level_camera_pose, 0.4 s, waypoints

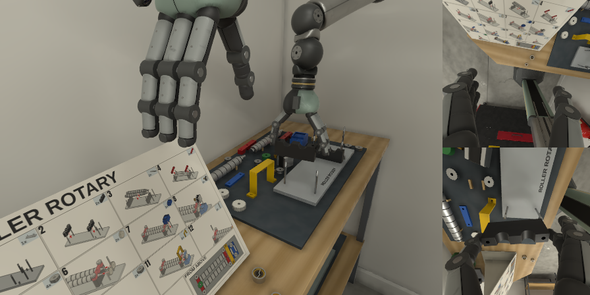R 187 311 659, -10 98 -16, 86 0 -50, 104, tips 0 -63 145, 23 78 145, 0 58 147, -23 81 144. L -13 80 287, 0 100 1, 55 0 83, 126, tips 0 76 145, 23 -74 147, 0 -74 147, -23 -74 147. Base. Camera 473, -3 43 90, 100 6 0
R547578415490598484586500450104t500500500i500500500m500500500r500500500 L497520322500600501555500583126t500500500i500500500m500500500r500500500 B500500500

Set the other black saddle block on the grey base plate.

R551581412487598483578500438089t500518502i500501500m500475500r500499501 L497520322500600500555500583126
